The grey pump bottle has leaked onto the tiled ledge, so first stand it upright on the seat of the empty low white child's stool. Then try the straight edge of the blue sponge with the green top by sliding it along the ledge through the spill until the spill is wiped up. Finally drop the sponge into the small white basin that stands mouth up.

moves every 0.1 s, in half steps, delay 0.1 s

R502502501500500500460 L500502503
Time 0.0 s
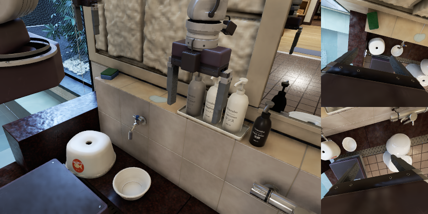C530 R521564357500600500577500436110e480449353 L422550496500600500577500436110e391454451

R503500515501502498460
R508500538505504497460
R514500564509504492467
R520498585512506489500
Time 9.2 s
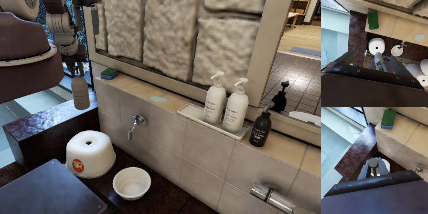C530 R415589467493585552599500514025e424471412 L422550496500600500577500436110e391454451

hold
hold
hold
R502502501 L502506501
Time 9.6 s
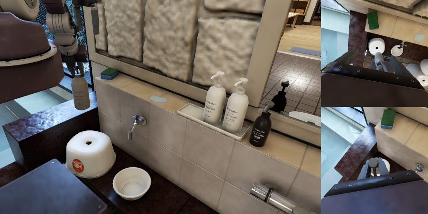C530 R415589467493585552599500514025e424471412 L422550496500600500577500436110e391454451

R500510500e495504496 L502512501e497504495
R500520500e495516496 L502524501e495516493
R503532500e497526495 L502534501e495526493
R503540500e497536497 L504542501e497534495
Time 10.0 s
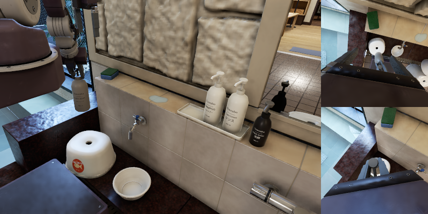C530 R415592467493585552599500514025e424474412 L422554496500600500577500436110e391457451

R503550500e496544499 L504552501e498538496
R502554501e494546501 L502554501e497540497
R502550501e496544499 L502552501e495538496
R502544501e497538497 L502548501e497536495
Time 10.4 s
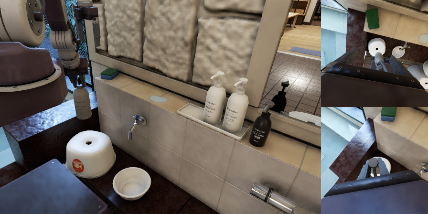C530 R415603467493585552599500514025e424484413 L422564497500600500577500436110e391466451

R501542498e497536497 L503546500e497536495
R503542500e497538497 L502544501e497536495
R502540501e495536496 L502542501e495536493
R502540501e495536496 L502542501e495536493
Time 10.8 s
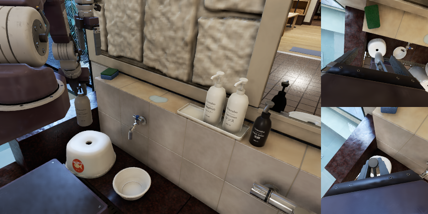C530 R416613467493585552599500514025e424495413 L422575497500600500577500436110e391477451

R500542500e495538496 L503544500e497536495
R501544498e497538497 L503546500e497536495
R503544500e497538497 L502546501e497536495
R502542501e497536497 L502544501e495536496
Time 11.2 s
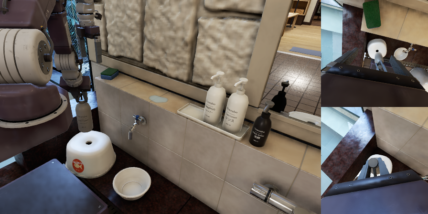C530 R415621467493585552599500514025e424502413 L422583496500600500577500436110e391484451

R502540501e495534496 L502542501e497534495
R500540500e495534496 L502542501e497534495
R501542498e497536497 L502544501e497536495
R503542500e497536497 L502544501e497536495
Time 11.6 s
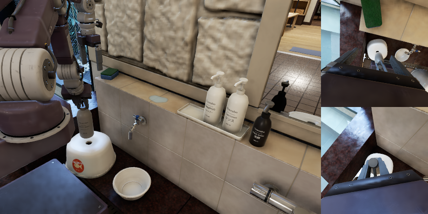C530 R415630467493585552599500514025e424511413 L422591496500600500577500436110e391493451

R502540501e498534496 L503542500e497536495
R502532501e498530493 L503534500e495534493
R500522500e498520490 L502524501e494526492
R500512500 L502512501
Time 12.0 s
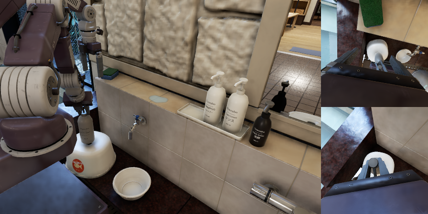C530 R415638467493585552599500514025e424520412 L422600496500600500577500436110e391503451

R502504501
hold
hold
L502504501
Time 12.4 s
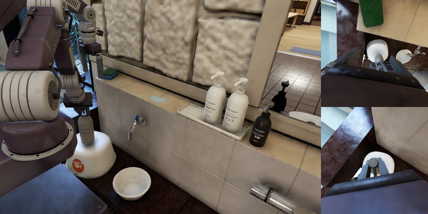C530 R415638467493585552599500514025e424521412 L422600496500600500577500436110e390504451

hold
R501504498
R501508498
R500512500
